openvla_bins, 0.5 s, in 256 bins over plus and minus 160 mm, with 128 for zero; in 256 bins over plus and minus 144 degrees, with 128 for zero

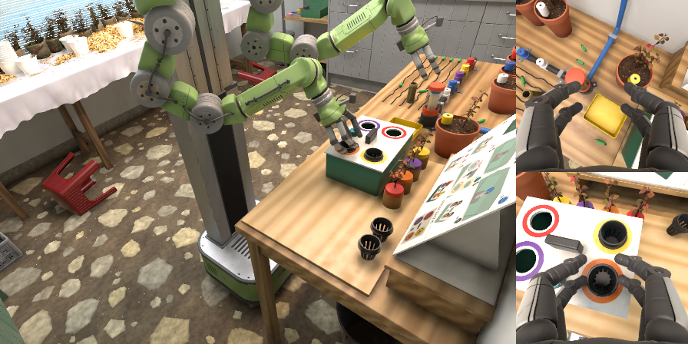R 285 -93 961, 61 74 29, -42 61 -67, 39, tips 19 -29 146, 18 26 146, -18 32 146, -18 -31 146. L 564 -341 1042, 62 68 39, -23 63 -74, 61, tips 19 39 147, 18 -39 147, -18 -39 147, -18 39 147. Base. Camera 707, -11 -77 -63

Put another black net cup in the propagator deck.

126 118 116 128 128 128 124 128 127 127 128 130 128 128 130 128 128 125 128 128 128 128 128 128 128 124 128 128 128 128 128 128 128 128 128 128 128 128 128 128 128
